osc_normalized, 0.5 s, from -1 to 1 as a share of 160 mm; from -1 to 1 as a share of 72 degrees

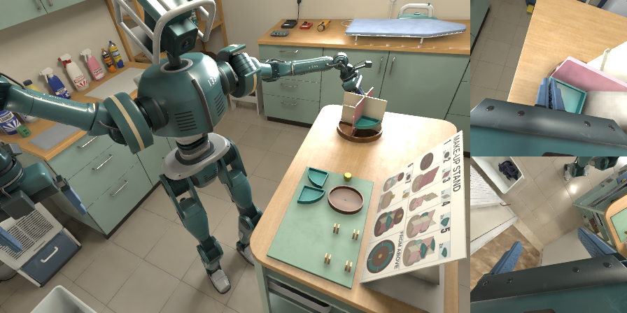R 321 -467 1273, 0 0 -100, 0 100 0, 110. L 256 728 967, 53 23 -82, 40 -92 0, 3. Base. Camera 822 -325 1667, -65 39 -65, 61 78 -14

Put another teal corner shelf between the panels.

[0.000, 0.000, 0.000, 0.000, 0.000, 0.000, -1.00, 0.039, -0.034, -0.036, 0.029, 0.009, 0.000, 1.00, 0.000, 0.000, 0.000]
